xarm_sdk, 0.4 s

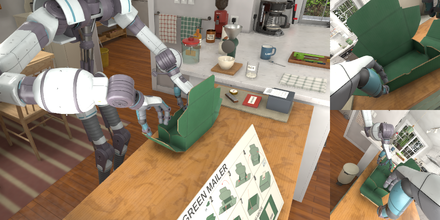R 613 -337 156, 18 10 -98, 14 98 12, 63, tips 21 16 153, 30 99 154, 5 100 154. L 589 -26 70, 2 0 -100, -100 9 -2, 50, tips 21 -49 153, 31 -66 149, 6 -172 141. Base. Camera 1045 -1024 725, -42 74 -52, 88 48 -2
right.set_servo_cartesian([613.0, -336.6, 156.3, 172.8, 9.4, 170.6])
right.set_gripper_position(447)
right.move_thumb(21.1, 16.4, 153.0)
right.move_index(29.7, 99.1, 154.4)
right.move_middle(5.3, 99.8, 154.5)
left.set_servo_cartesian([589.0, -26.0, 70.0, -179.1, 0.0, -95.1])
left.set_gripper_position(356)
left.move_thumb(21.1, -49.1, 153.0)
left.move_index(30.7, -66.2, 148.8)
left.move_middle(6.4, -172.4, 141.0)
base.move(0.0, 0.0, 0.0)

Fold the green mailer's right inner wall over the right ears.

right.set_servo_cartesian([608.2, -414.2, 125.7, 155.5, 7.8, 170.4])
right.move_thumb(21.3, 16.0, 152.9)
right.move_index(29.7, 99.2, 154.4)
left.set_servo_cartesian([589.6, -25.4, 64.1, -181.2, 0.0, -95.0])
left.set_gripper_position(248)
left.move_thumb(21.8, -63.3, 148.0)
left.move_index(29.4, -55.3, 143.4)
left.move_middle(5.6, -166.4, 145.4)
base.move(0.1, 0.1, 0.0)
